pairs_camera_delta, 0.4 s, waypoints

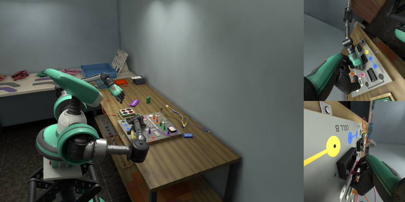R -60 178 1635, 60 40 69, -62 -33 72, 2, tips 16 35 105, 18 59 108, 7 45 63, -10 44 55, -22 42 51. L -232 11 1600, 35 75 56, -50 -36 79, 13, tips 17 -27 106, 17 -67 108, 6 -44 74, -10 -40 66, -21 -39 59. Base. Camera 1667, 0 -91 -41

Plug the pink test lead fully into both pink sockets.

R: position x=-9 y=-15 z=-14 rotation rx=+0.1 ry=+0.1 rz=-0.1 grip=+11 thumb thumb_x=+1 thumb_y=-7 thumb_z=+0 index index_x=-1 index_y=+9 index_z=-1 middle middle_x=+0 middle_y=-2 middle_z=+7 ring ring_x=+0 ring_y=-1 ring_z=+4 little little_x=+0 little_y=-1 little_z=+3 | L: position x=+0 y=+0 z=+0 grip=+1 thumb thumb_x=+0 thumb_y=+0 thumb_z=+0 index index_x=+0 index_y=-1 index_z=-1 middle middle_x=+0 middle_y=+0 middle_z=+0 ring ring_x=+0 ring_y=+0 ring_z=+0 little little_x=+0 little_y=+0 little_z=+0 | base forward=+0 left=+0 turn_left=+0.0
